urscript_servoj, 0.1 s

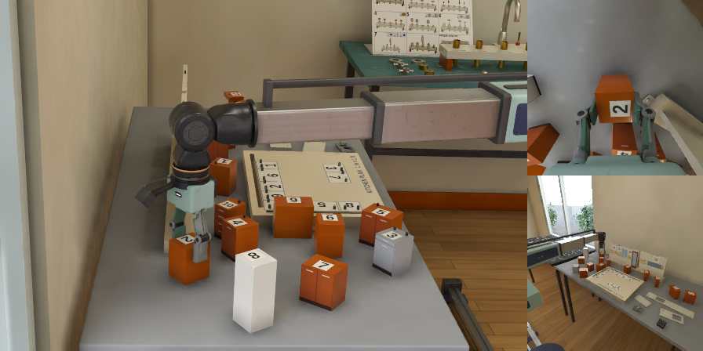R joints -12 90 220 194 0 -90 -27, 905 181 32, 0 0 -100, 62 -78 0, 49. Torso joints 662. Camera 896 1551 717, -8 -93 -37, -100 6 5
servoj([-0.2088, 1.5638, 0.220, 0.194, -0.0015, -1.5655, -0.4637])
rq_move(124)
set_torso([0.662])

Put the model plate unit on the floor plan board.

servoj([-0.2002, 1.6186, 0.218, 0.192, -0.0013, -1.6206, -0.4200])
rq_move(150)
